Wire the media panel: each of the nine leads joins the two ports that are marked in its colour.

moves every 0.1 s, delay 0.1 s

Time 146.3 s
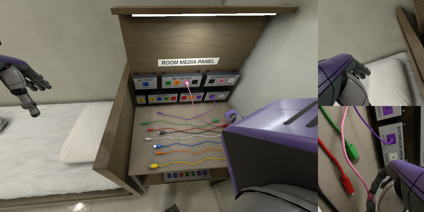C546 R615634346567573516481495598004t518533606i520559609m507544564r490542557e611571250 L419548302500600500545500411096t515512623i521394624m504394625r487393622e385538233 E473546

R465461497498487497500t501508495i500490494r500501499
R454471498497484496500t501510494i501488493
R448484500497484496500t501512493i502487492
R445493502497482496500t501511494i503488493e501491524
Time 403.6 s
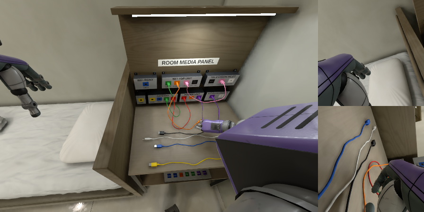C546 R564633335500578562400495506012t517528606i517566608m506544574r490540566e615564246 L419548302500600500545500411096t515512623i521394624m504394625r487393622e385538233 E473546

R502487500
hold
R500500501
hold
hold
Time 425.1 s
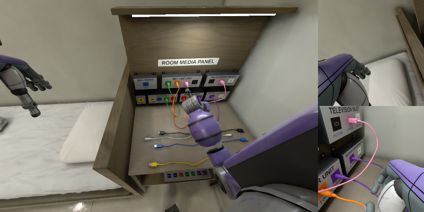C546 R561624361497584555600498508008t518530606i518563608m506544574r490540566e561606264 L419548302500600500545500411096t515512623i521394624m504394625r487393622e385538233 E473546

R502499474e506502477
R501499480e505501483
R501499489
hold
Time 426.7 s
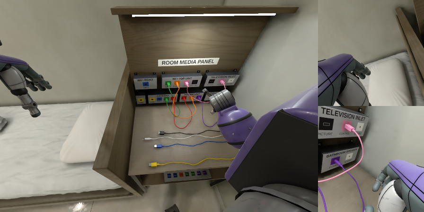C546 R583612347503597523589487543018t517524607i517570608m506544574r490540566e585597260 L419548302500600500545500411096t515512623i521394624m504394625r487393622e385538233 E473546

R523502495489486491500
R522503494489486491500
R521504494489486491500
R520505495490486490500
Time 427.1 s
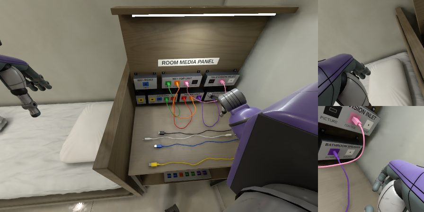C546 R592613344512599508577486562018t517524607i517570608m506544574r490540566e594591258 L419548302500600500545500411096t515512623i521394624m504394625r487393622e385538233 E473546

R520507494490486490500
R519507494491486490500
R519508493491485489500e518481490
R519510493491486488500
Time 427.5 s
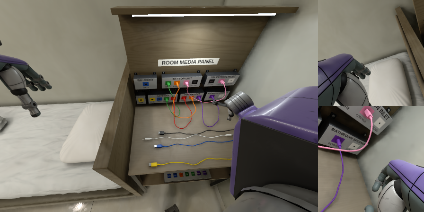C546 R601616342526597498560485578018t517524607i517570608m506544574r490540566e601584254 L419548302500600500545500411096t515512623i521394624m504394625r487393622e385538233 E473546

R519511493491487488500
R519513492492486488500
R518515491492486488500
R519519490492487487500
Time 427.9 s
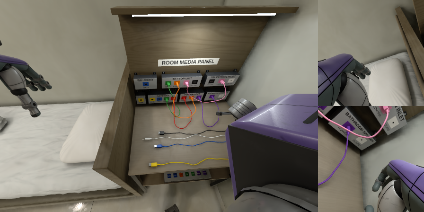C546 R611621338545589493539487591018t517524607i517570608m506544574r490540566e608576248 L419548302500600500545500411096t515512623i521394624m504394625r487393622e385538233 E473546

R517522490493488487500
R516527489493487487500
R510531490493488488500
R506534491493489488500e500500501
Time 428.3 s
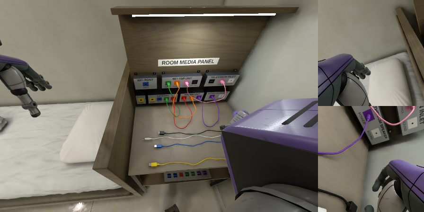C546 R617630334560580494522491597018t517524607i517570608m506544574r490540566e610574246 L419548302500600500545500411096t515512623i521394624m504394625r487393622e385538233 E473546

R502529495496493492500e498503503
R501521497498496496500
R500511499
hold
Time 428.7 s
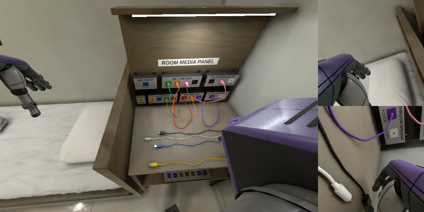C546 R618640332568573495512495599018t517524607i517570608m506544574r490540566e609575246 L419548302500600500545500411096t515512623i521394624m504394625r487393622e385538233 E473546

hold
hold
R508499505500501500500
R515499509500502500500
R516504508500502500500
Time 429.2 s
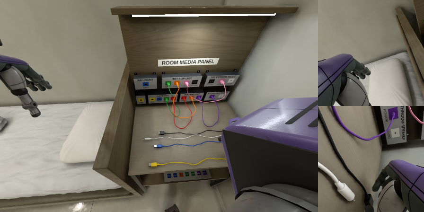C546 R620640333568573495513495599018t517524607i517570608m506544574r490540566e609575248 L419548302500600500545500411096t515512623i521394624m504394625r487393622e385538233 E473546

R510510503
R505511499
R501508500
R500504500
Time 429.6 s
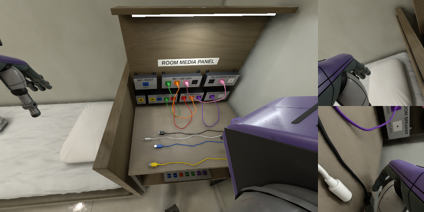C546 R624643334568573494515495599018t517524607i517570608m506544574r490540566e608576248 L419548302500600500545500411096t515512623i521394624m504394625r487393622e385538233 E473546

hold
hold
Rt501505500i501495500
hold
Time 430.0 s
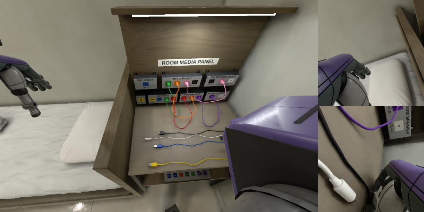C546 R624644335568573494514495599018t517524607i517570608m506544574r490540566e608577249 L419548302500600500545500411096t515512623i521394624m504394625r487393622e385538233 E473546

Ri501495500
Rt500502500i500495500
Ri500495500
Rt500502500i500495500
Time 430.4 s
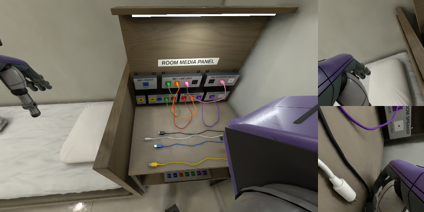C546 R624644334568573494514495599009t517529607i518563608m506544574r490540566e608577248 L419548302500600500545500411096t515512623i521394624m504394625r487393622e385538233 E473546

Ri500499500
Rt501504498i501495497m500500499r500500498
Rt501510495i502490494m500500497r500500497
Rt502514493i503486492
Rt501511494i503488493m500500497r500500497
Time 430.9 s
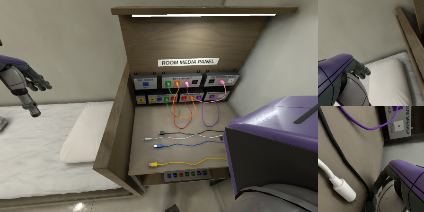C546 R624644334568573494514495599007t518530606i518562608m506544573r490540565e608577248 L419548302500600500545500411096t515512623i521394624m504394625r487393622e385538233 E473546

Rt500506497i501492496m500500497r500500497
Rt500505498i500493497m500500497
Rt500503498m500500497r500500497
Rm500500497
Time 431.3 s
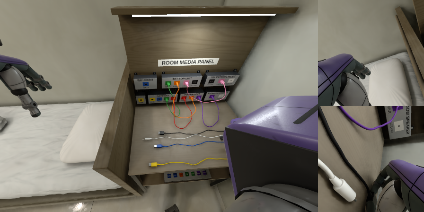C546 R624644334568573494514495599007t518531606i518562608m506544569r490540561e608577248 L419548302500600500545500411096t515512623i521394624m504394625r487393622e385538233 E473546

R499495501t500507496i502490494m500500497r500501497
R496486504t501510495i503487493m500500497
R489475510499498501500t501511494m500500497r500501498
R479467517496494503500t501513494i503485492m500501498r500501498e512480515
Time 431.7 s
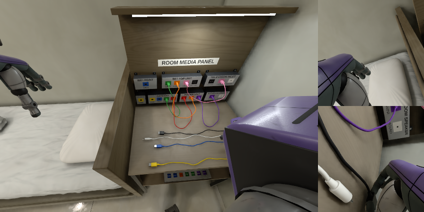C546 R623642335568573494514495599007t518531606i518562608m506544565r490541558e608576249 L419548302500600500545500411096t515512623i521394624m504394625r487393622e385538233 E473546

R473465522492489504500
R470466525490485505500t501515493i500484491m500501499r500501499
R471471525490484507500r500501499
R472475523491484508500t503513493i497485492
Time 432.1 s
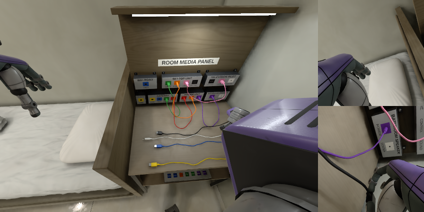C546 R612627344564576497498506600007t517531607i522561608m506545563r490542556e614564259 L419548302500600500545500411096t515512623i521394624m504394625r487393622e385538233 E473546

R474477522492483508500t503515492i500484491
R476480520494482508500t503513492i501485491
R479482518495482508500t502515491i502484490
R481483517497482508500t501514492i502485491
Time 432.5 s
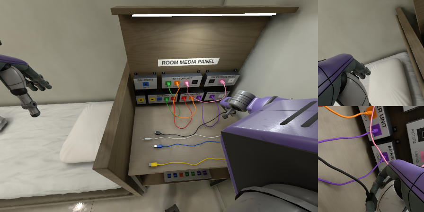C546 R601618353556583503472515595007t519531607i519561609m506545563r490543555e616556265 L419548302500600500545500411096t515512623i521394624m504394625r487393622e385538233 E473546

R483483517498482508500t501517490i503483489
R486483516500482508500t501520488i504480487
R493485512501482507500t501522486i505478485
R502491503502483506500t502525484i505476483
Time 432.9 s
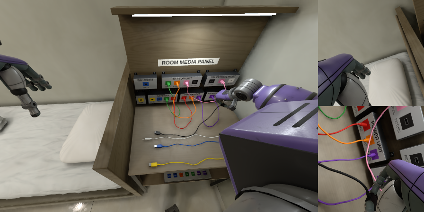C546 R594611361544589515447512584007t519531607i519561608m506545563r490543555e616552267 L419548302500600500545500411096t515512623i521394624m504394625r487393622e385538233 E473546

R502494499504483505500t502527482i505474480
R492493501505481504500t502529480i506473479
R482492506506481503500
R478491509506480503500t502525483i506475482r500501500
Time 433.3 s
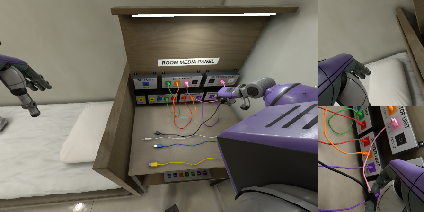C546 R591608362533590529427504568007t519531607i518561608m506545563r490543555e617552264 L419548302500600500545500411096t515512623i521394624m504394625r487393622e385538233 E473546

R478492509506481502500t502523485i505476484
R478491509507481502500t501521487i504479486e499495509
R478492509508481501500t501524484i505477483
R477492510508481500500t501521487i505479486
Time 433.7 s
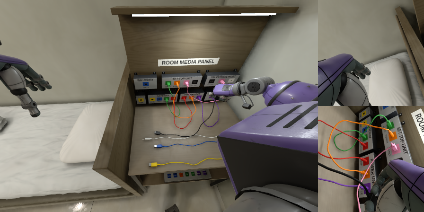C546 R582605366520587545412496547007t519531607i519561609m506545563r490544555e617551267 L419548302500600500545500411096t515512623i521394624m504394625r487393622e385538233 E473546

R476491512508481500500t501523484i504477483
R475490513508481499500t501523485
R474490513508481499500
R472490515508480498500
